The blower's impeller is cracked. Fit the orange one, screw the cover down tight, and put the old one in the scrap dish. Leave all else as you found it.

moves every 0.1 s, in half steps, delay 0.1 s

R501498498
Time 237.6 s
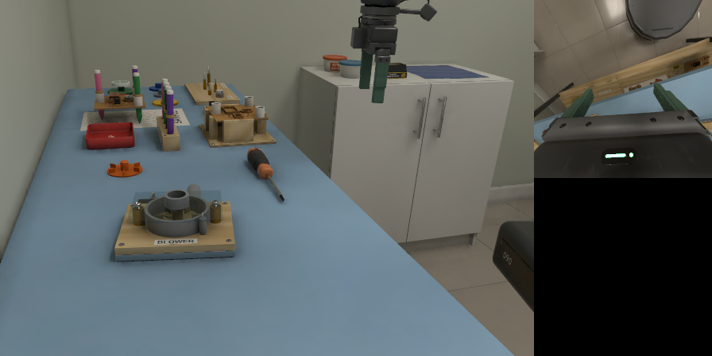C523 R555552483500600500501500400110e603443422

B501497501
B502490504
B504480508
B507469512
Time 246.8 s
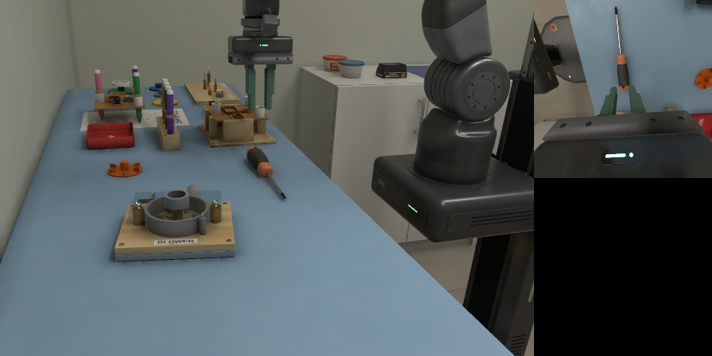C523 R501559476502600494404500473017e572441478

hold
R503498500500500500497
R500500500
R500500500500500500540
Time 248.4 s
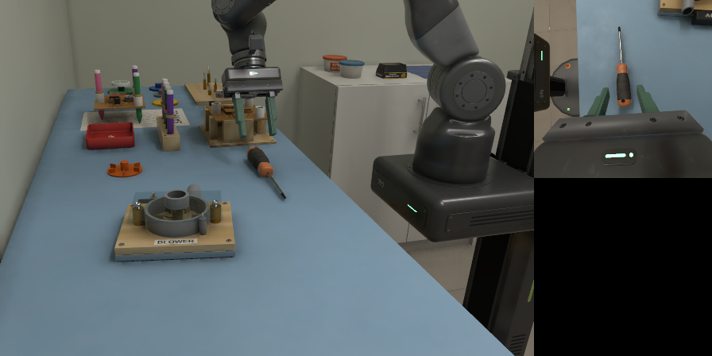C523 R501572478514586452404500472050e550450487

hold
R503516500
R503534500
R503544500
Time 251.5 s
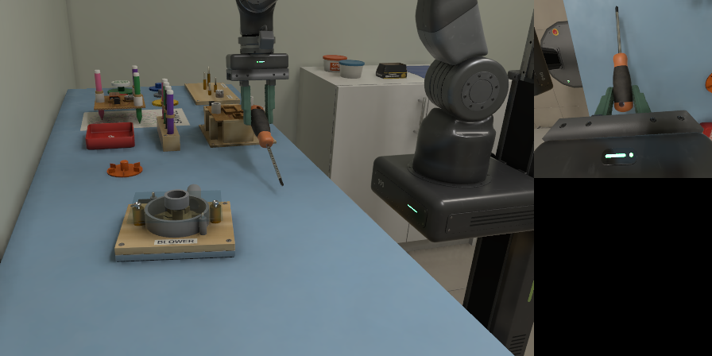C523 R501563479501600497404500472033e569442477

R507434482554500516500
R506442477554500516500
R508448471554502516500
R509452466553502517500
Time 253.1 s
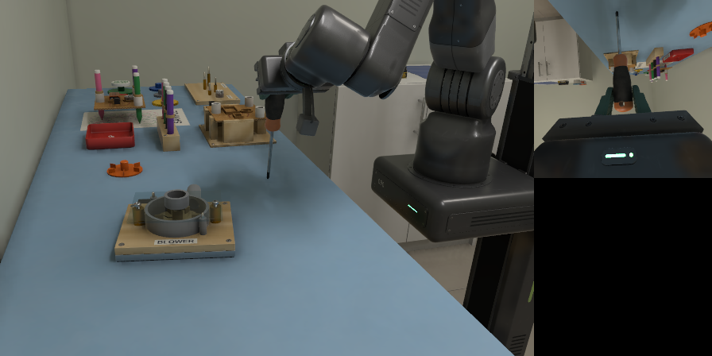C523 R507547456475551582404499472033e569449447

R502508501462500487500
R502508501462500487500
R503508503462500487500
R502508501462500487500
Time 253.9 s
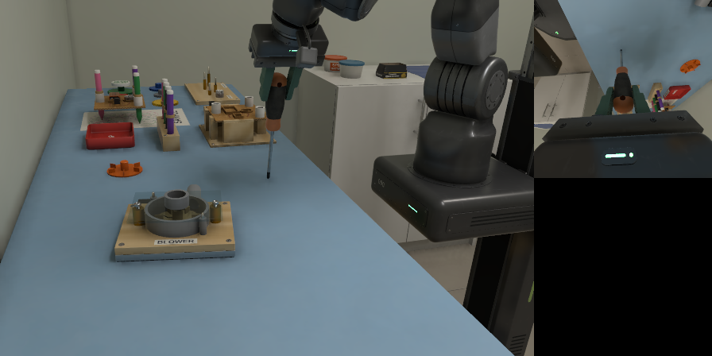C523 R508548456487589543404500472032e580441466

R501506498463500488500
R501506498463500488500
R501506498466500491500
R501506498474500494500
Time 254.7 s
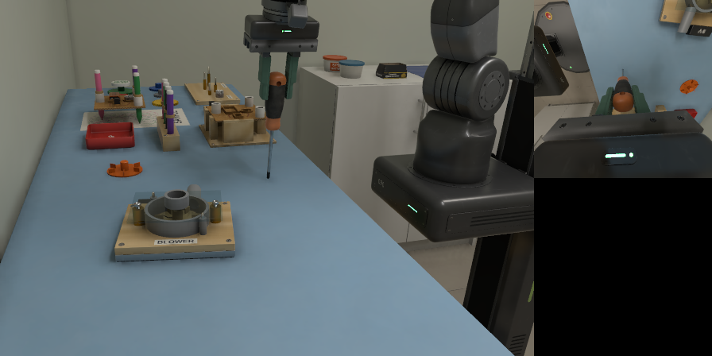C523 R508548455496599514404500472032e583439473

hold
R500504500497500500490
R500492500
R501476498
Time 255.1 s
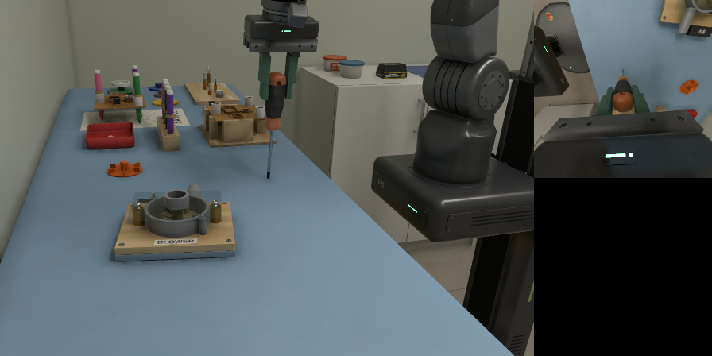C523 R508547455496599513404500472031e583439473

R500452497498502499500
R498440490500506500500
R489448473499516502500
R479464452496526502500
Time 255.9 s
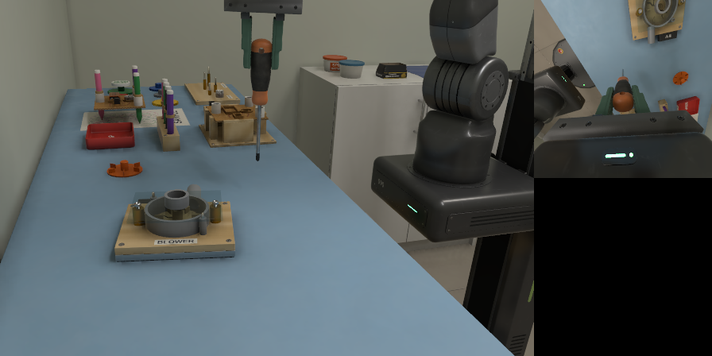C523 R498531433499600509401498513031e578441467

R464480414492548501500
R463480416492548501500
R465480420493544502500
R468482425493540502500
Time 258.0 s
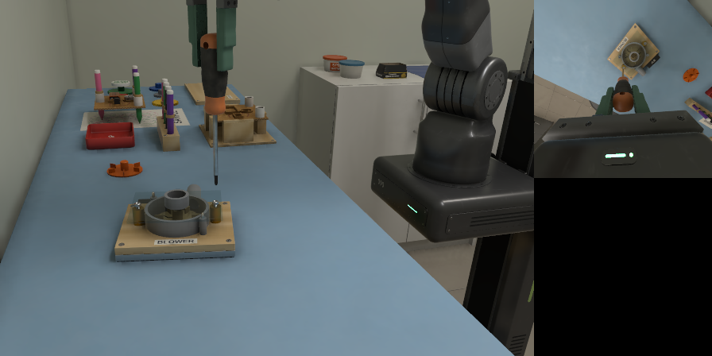C523 R486528406500600501420500560031e564449452

R501520508500502500500
R501524508
R502522504
hold
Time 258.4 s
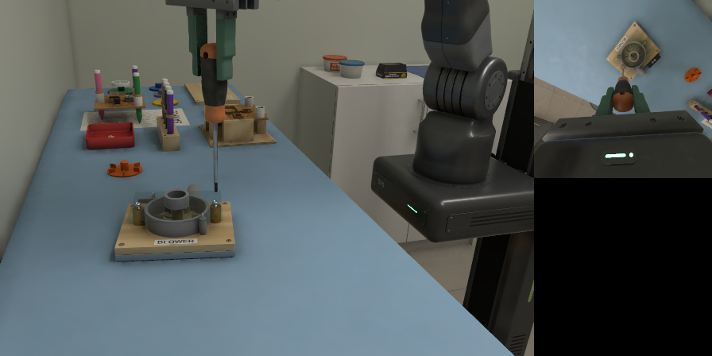C523 R486533407501600501421500561031e563449451

R502502501
hold
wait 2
R502502501
R502510501
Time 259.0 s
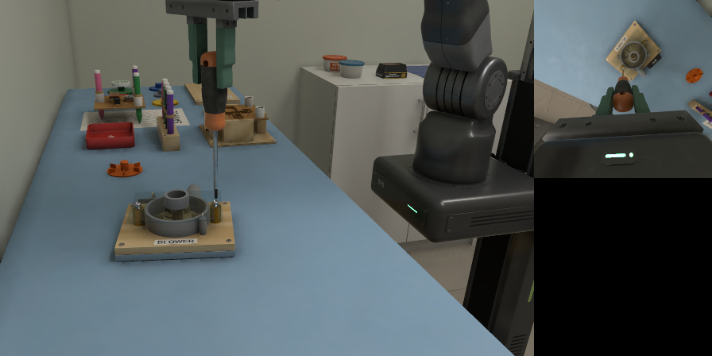C523 R486533407500600501421500561031e563449451

R502516501500494500500
R502510501500464500500
R503510503500430500500
R504510501500414500500
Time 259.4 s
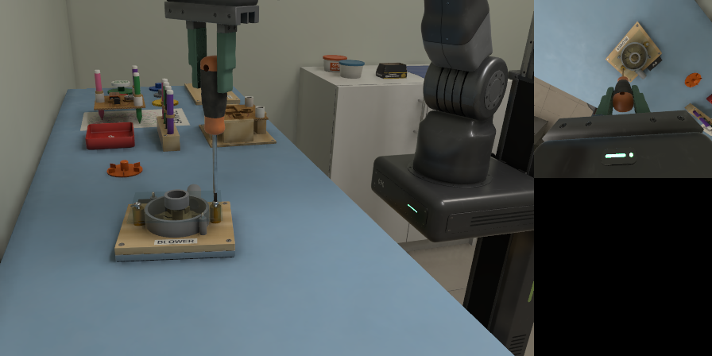C523 R486535407500600501411500545031e563449451

R504510501500412500500
R503510500500412500500
R503510503500412500500
R503508503500412500500
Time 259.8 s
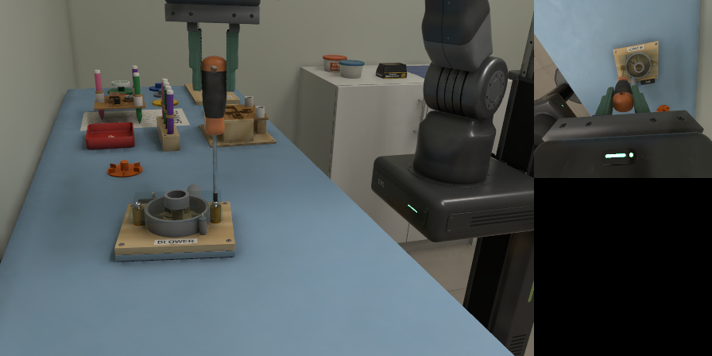C523 R487535407499600501402500481031e563449451

R503508503500412500500
R503508503501404498500
R503508503500394500500
R502506504500390500500
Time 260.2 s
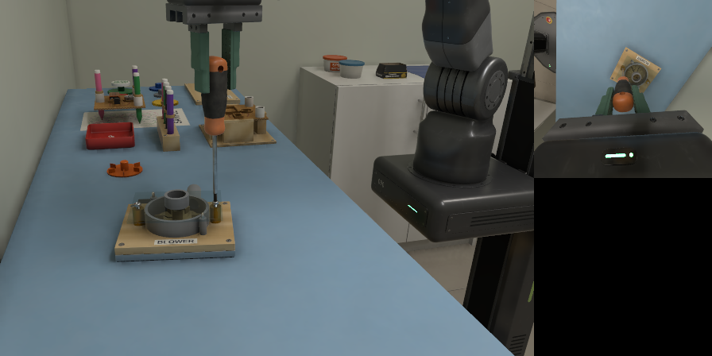C523 R487535407499600500438500422031e564449452

R502506504500390500500
R502506504500390500500
R501506506500390500500
R499506504500392500500
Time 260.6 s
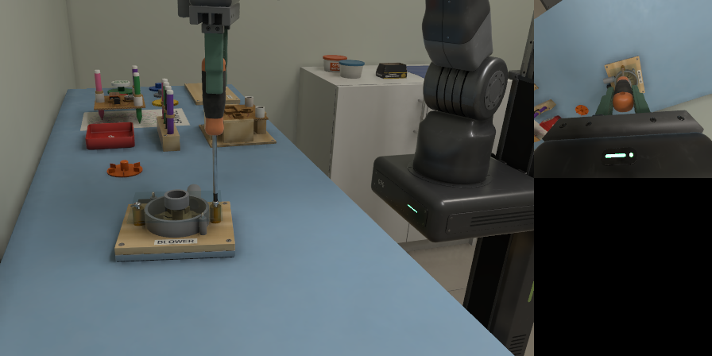C523 R487535408499600500516500401031e564449452

R499506504500392500500
R499506504500390500500
R499506504500390500500
R499506502500390500500
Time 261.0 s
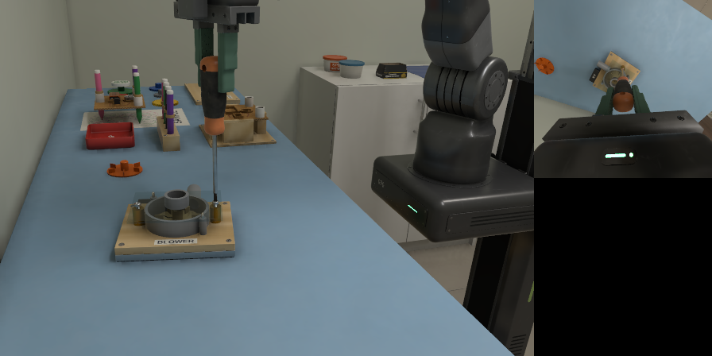C523 R487535408500600499583499444031e564449453

R499506502502390501500
R499506502500390500500
R499506502500390500500
R498506499500390500500
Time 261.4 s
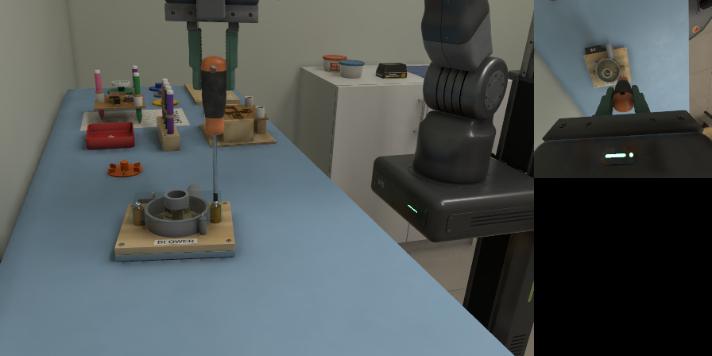C523 R486535408501600499594500533031e563449452

R498506499500390500500
R498506499500390500500
R501506498500390500500
R501506498499390502500
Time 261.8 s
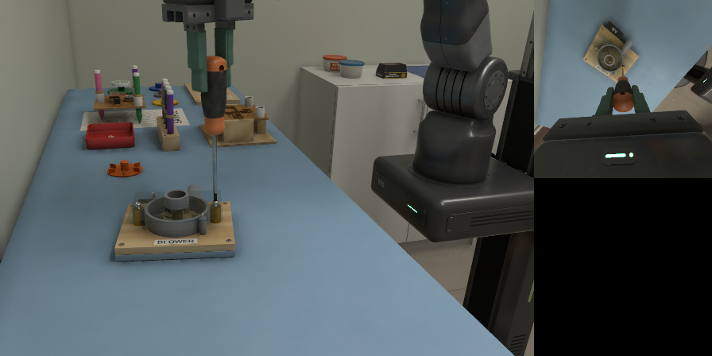C523 R486535408501600500540500592031e562450452

R501506498500390500500
R501506498500390500500
R503506497500398500500
R503506500500436500500
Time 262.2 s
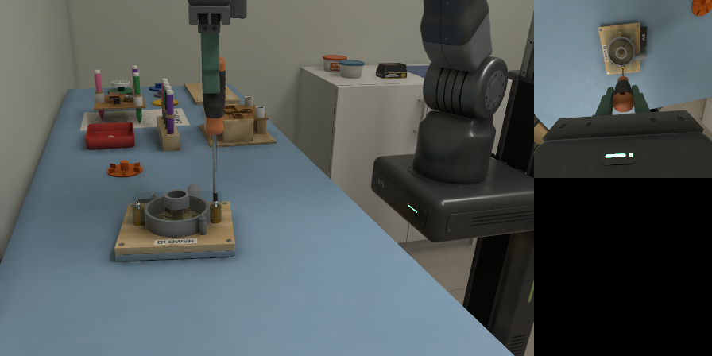C523 R486535407501600501470500595031e562450451

R502506501500476500500
hold
hold
R502496501
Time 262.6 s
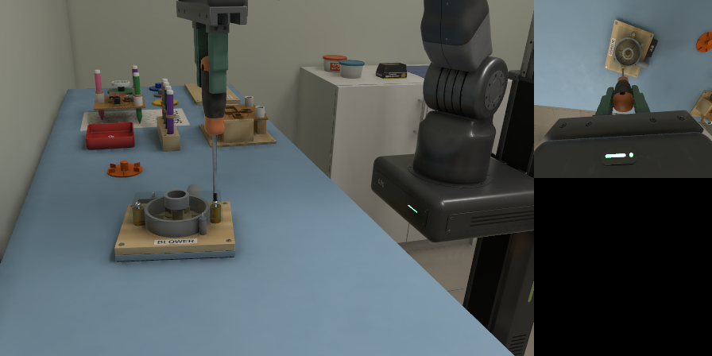C523 R486535407501600501452500588031e562450451

R502488501500508500500
R502486504500548500500
R502492504500590500500
R502498504500608500500
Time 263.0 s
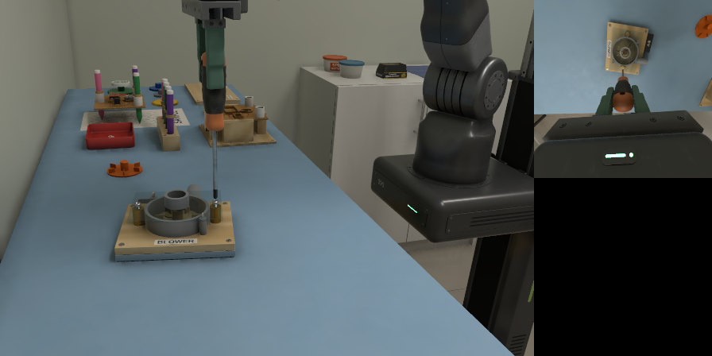C523 R486533407501600500486500599031e562449452

R502498504500612500500
R503498505500612500500
R503498505500612500500
R503498505500612500500
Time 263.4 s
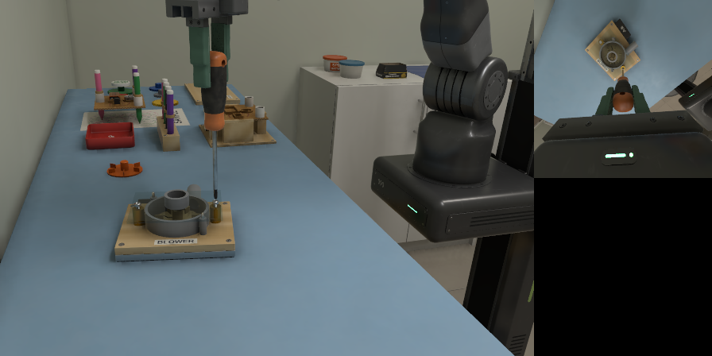C523 R486533408501600499565500576031e563449452

R505498504500612500500
R506498502502612501500
R506498502502612501500
R504498501500614500500
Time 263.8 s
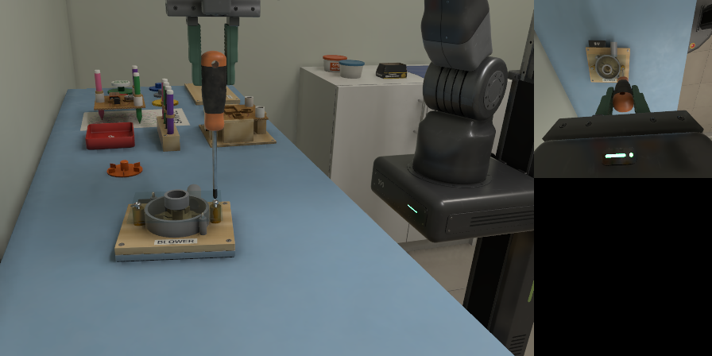C523 R487533408500600500600500490031e564449453

R504498501498614499500
R504498501500612500500
R504496501500612500500
R504496498499612502500
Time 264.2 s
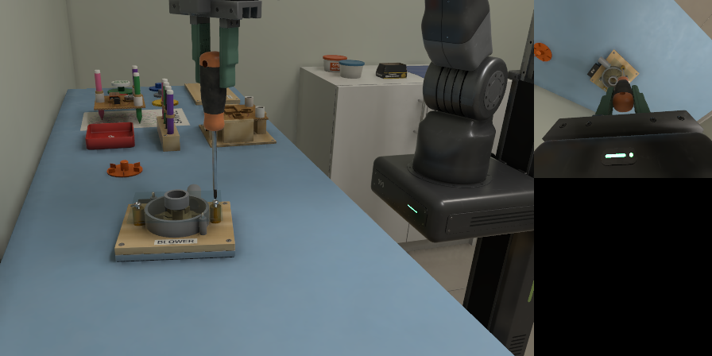C523 R487533408500600500566500425031e564448453

R504498498499612502500
R503498500500614500500
R503498500500614500500
R501498498500612500500
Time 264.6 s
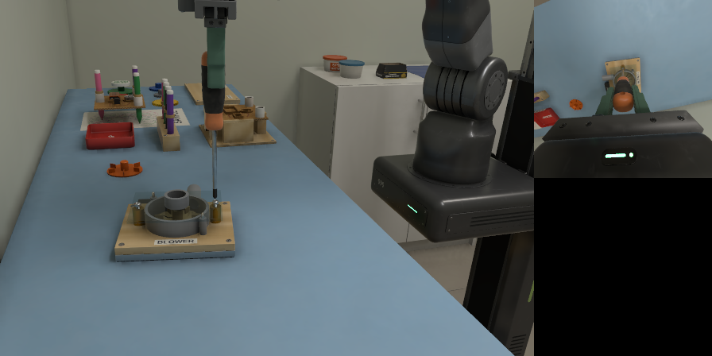C523 R487533407499600500486500401031e564448452

R501498498500612500500
R500498500500612500500
R500500500499604502500
R499508502499566502500
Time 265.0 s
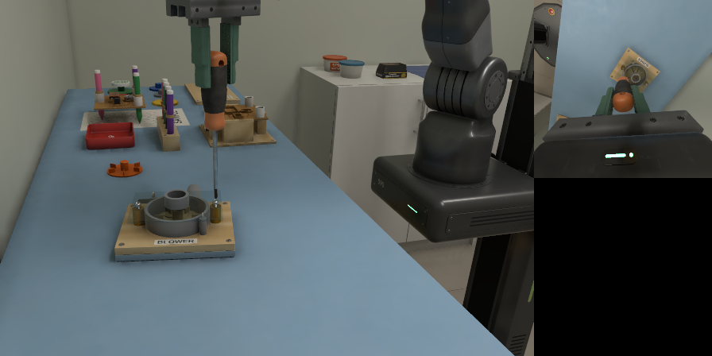C523 R487533407499600501418500443031e564449452

R502514501500516500500
R503510503500456500500
R505506504500410500500
R503506505500390500500
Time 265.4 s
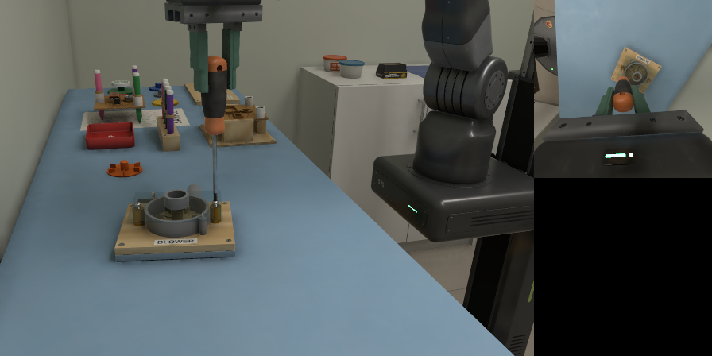C523 R487535407499600500442500419031e564449452

R502506504500386500500
R502506504500386500500
R502506504500384500500
R501506506500384500500
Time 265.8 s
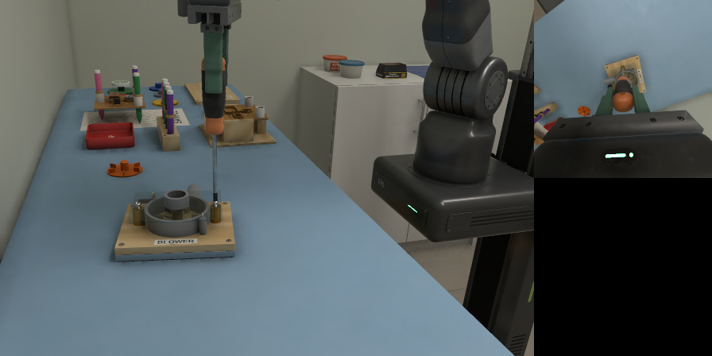C523 R487535408499600500513500401031e564448452

R499506504500386500500
R499506504500386500500
R499506504500384500500
R499506504500384500500
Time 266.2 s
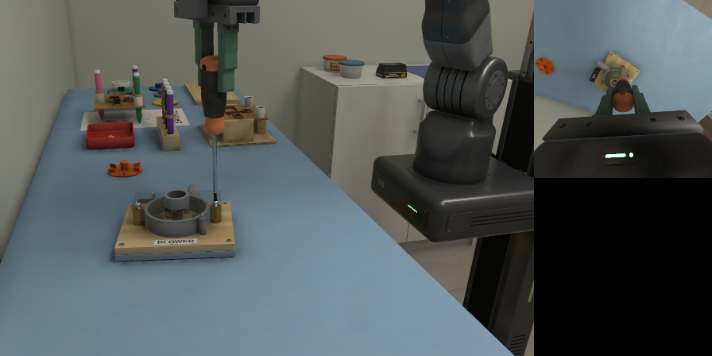C523 R487535408500600499583500445031e564449453

R499506502500386500500
R499506502502386501500
R499506502500384500500
R497506500500384500500
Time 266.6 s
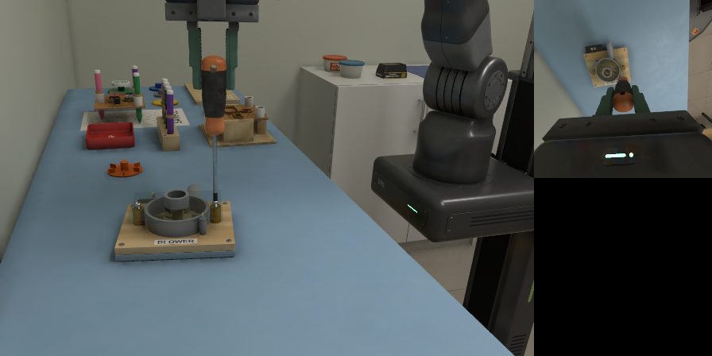C523 R486535408501600499596500527031e563449452

R498506499500386500500
R500506500499386502500
R501506498499384502500
R500506497500384500500
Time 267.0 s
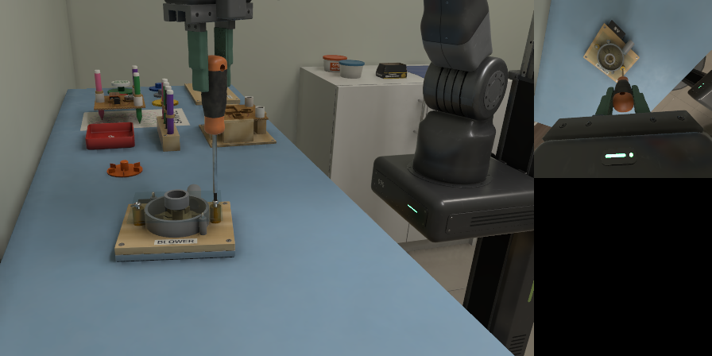C523 R486535408501600500543500590031e562449452

R500506497500386500500
R501506498500386500500
R504506498499392502500
R503506500499432502500
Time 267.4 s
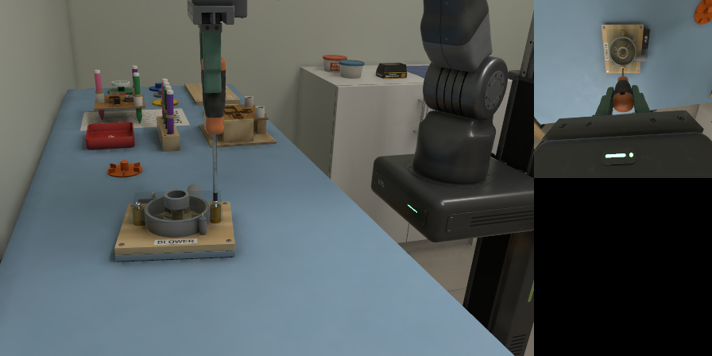C523 R486535407501600501457500590031e562450451

R502506501500474500500
hold
hold
R502496501
R502488501500508500500
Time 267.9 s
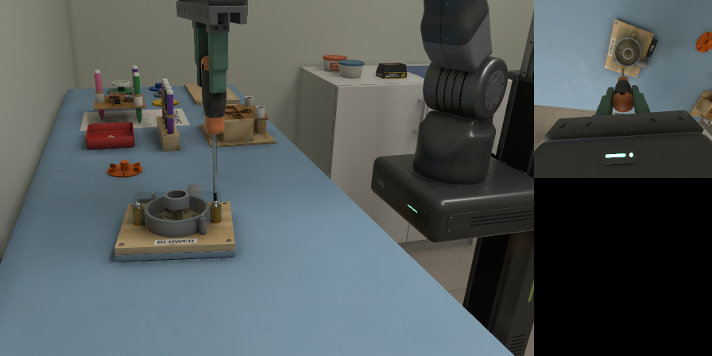C523 R486535407501600501452500588031e562450451

R500486503500548500500
R502492504500590500500
R503498505500608500500
R503498505499612502500
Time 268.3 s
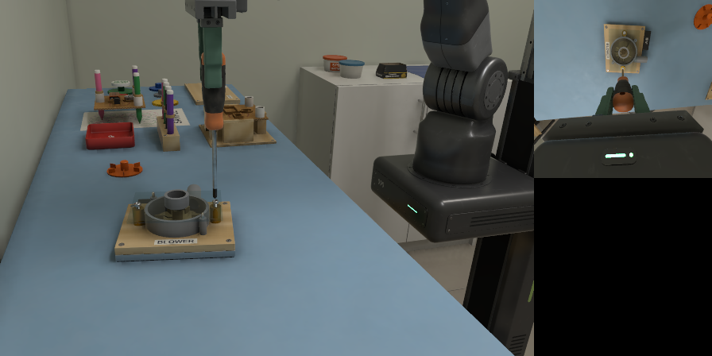C523 R486533407501600500496500600031e562449452

R503498505500612500500
R503498505500612500500
R502498504500612500500
R505498504500612500500
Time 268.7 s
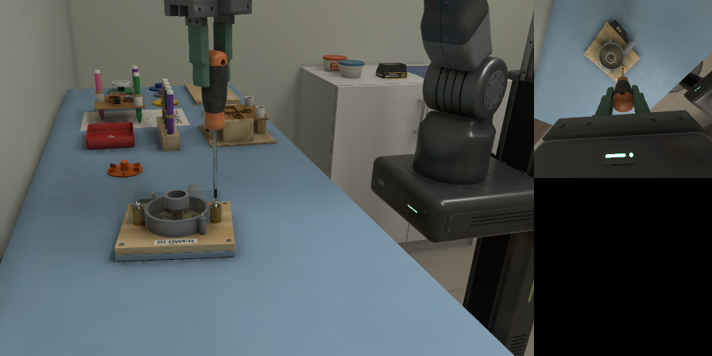C523 R486533408501600499573500568031e563449452

R506498502500612500500
R506498502500612500500
R504498501500612500500
R504498501500614500500
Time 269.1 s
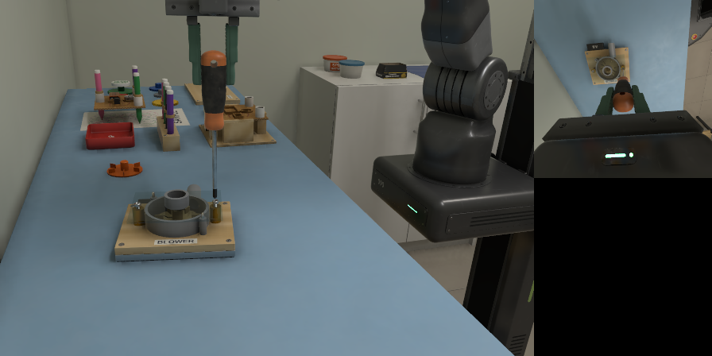C523 R486533408500600499600500490031e564448453

R504498501500614500500
R504496501500612500500
R506496499500612500500
R504498498500612500500
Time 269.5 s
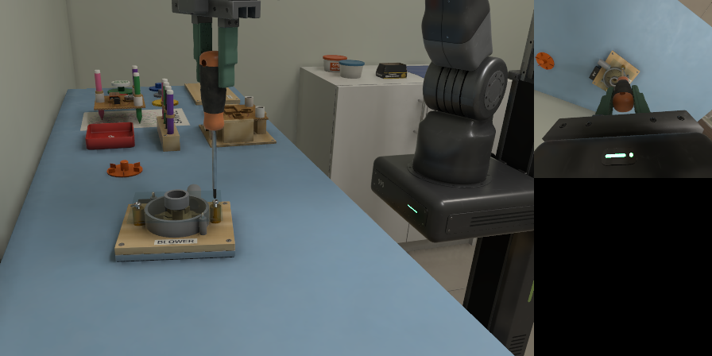C523 R487533408500600500549500413031e564448453

R501498498500612500500
R501498498499614502500
R501498498499614502500
R501498498500612500500
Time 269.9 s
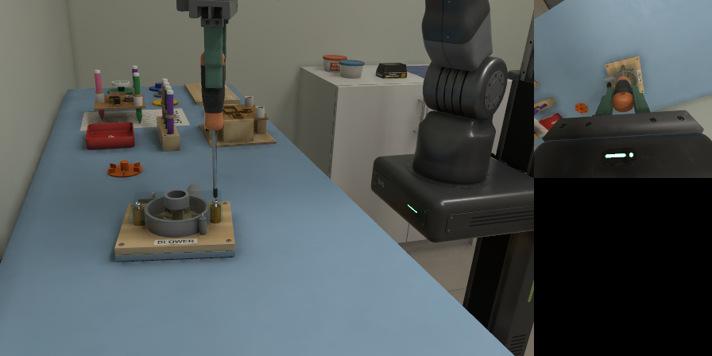C523 R487533407499600500476500403031e564448452

R500498500500612500500
R500500500499606502500
R502508501499566502500
R502514501500514500500
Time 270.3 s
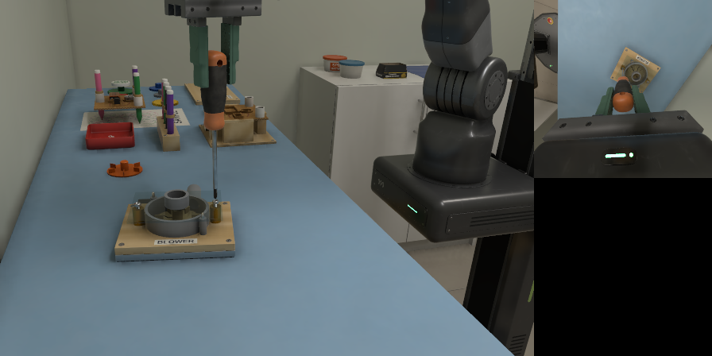C523 R487533407499600501414500449031e564449452

R502510504500456500500
R503506505500410500500
R503506505500390500500
R502506504500386500500
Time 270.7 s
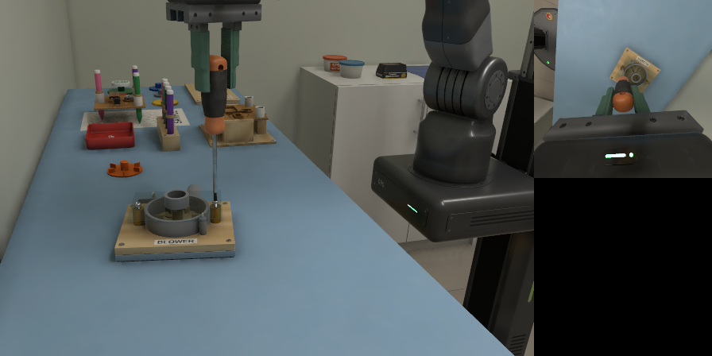C523 R487535407499600500451500413031e564449452

R502506504500386500500
R502506504500384500500
R501506506500384500500
R499506504500386500500
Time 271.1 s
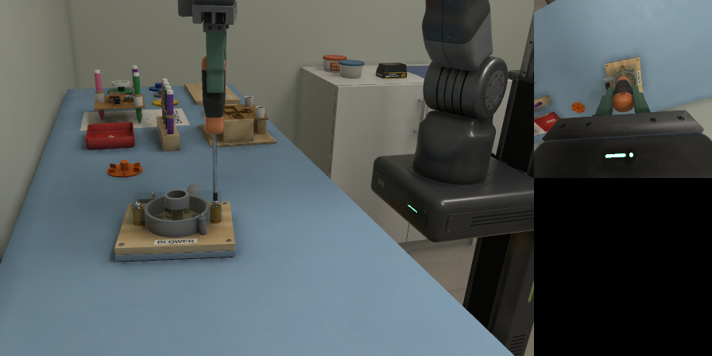C523 R487535408499600499534500406031e564448452

R499506504500386500500
R499506504500384500500
R499506504500384500500
R499506502500386500500
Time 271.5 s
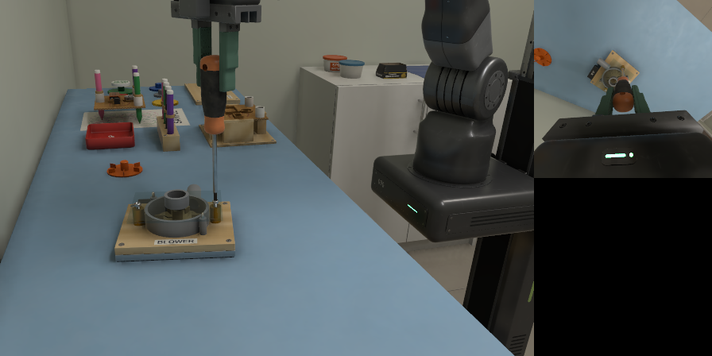C523 R487535408500600499589499454031e564449453

R499506502500386500500
R499506502499386502500
R499506502499384502500
R498506499500384500500
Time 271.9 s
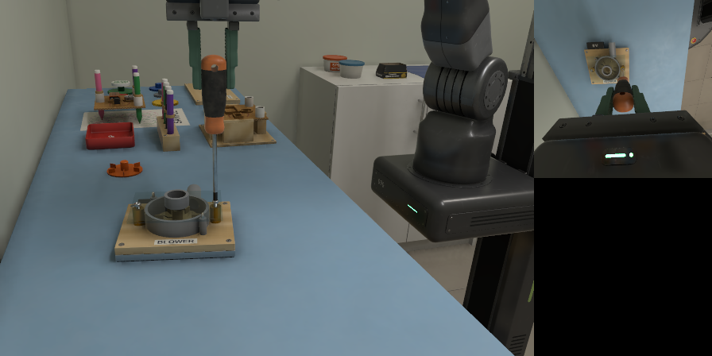C523 R486535408501600499593500537031e563449452

R498506499500386500500
R500506497500386500500
R501506498499384502500
R501506498500384500500
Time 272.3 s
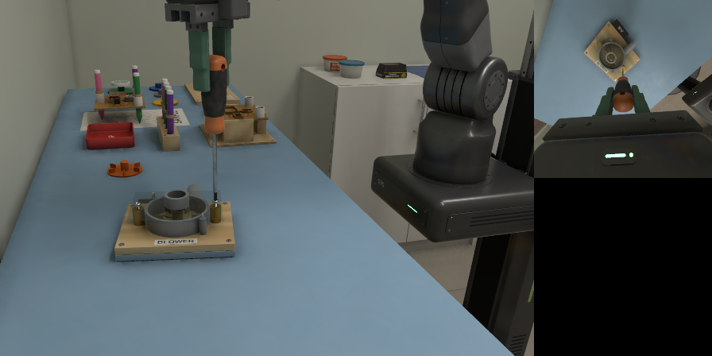C523 R486534408501600500533500594031e562449452

R501506498500386500500
R503506497500394500500
R503506500500432500500
R502506501500474500500
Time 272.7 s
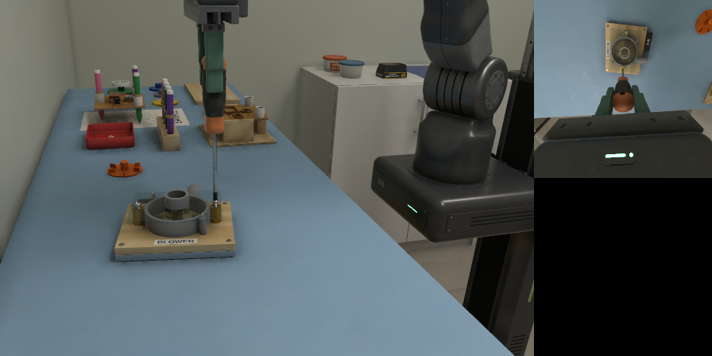C523 R486534407500600501454499589031e562450451

hold
hold
R502496501
R502488501500506500500
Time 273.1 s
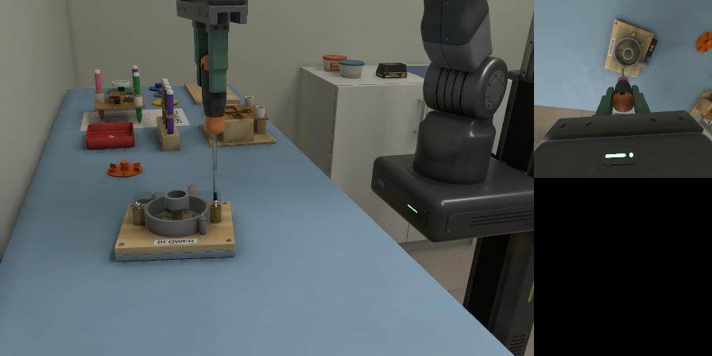C523 R486534407501600501453499588031e562450451

R502486504500546500500
R502492504499590502500
R502498504499610502500
R503498505500612500500
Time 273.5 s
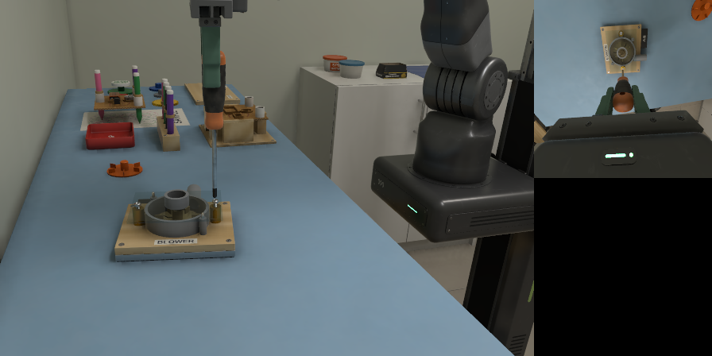C523 R486533407500600500507500600031e563449452

R503498505500612500500
R503498505500612500500
R503498505500612500500
R505498504500612500500
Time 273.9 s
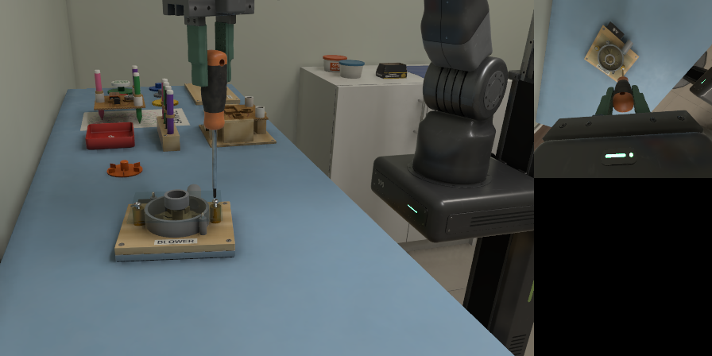C523 R486533408500600500580500560031e563449452

R506498502500612500500
R506498502500614500500
R504498501500614500500
R504498501499612502500
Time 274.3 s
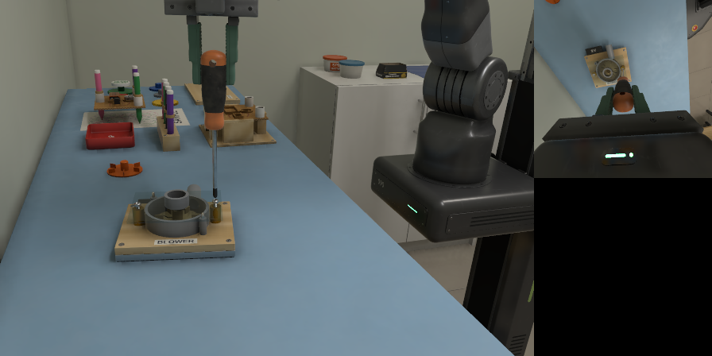C523 R487533408500600500595500469031e564449453

R504498501499612502500
R504496501500612500500
R504498498498612499500
R504498498500614500500
